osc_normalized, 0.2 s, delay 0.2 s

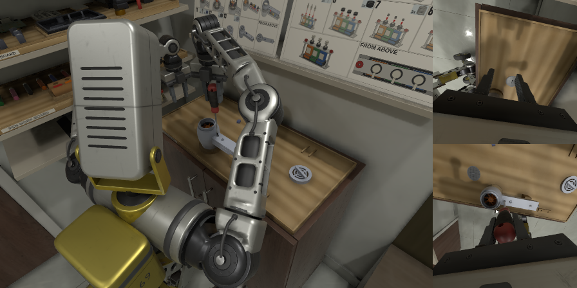R 434 79 264, -1 0 -100, 18 -98 0, 33. L 513 314 160, 0 0 -100, 96 -29 0, 45. Base. Camera -110 -346 683, 58 47 -67, 56 -82 -9

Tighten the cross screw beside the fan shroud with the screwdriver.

[0.001, 0.008, -0.006, 0.000, 0.000, 0.000, 0.67, 0.000, 0.000, 0.000, 0.000, 0.000, 0.000, 0.17, 0.000, 0.000, 0.000]
